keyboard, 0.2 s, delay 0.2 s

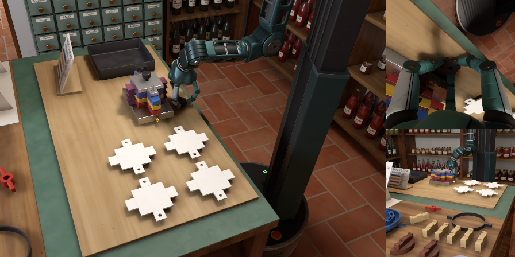R 6 821 1105, 0 100 0, 57 0 -82, 33, tips 0 -25 151, 22 13 151, -22 12 151. Base. Camera 856, 4 65 76, 100 -6 0

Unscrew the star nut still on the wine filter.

> r12 z9 thumb 0 -2 1 index 2 1 1 middle -1 1 1
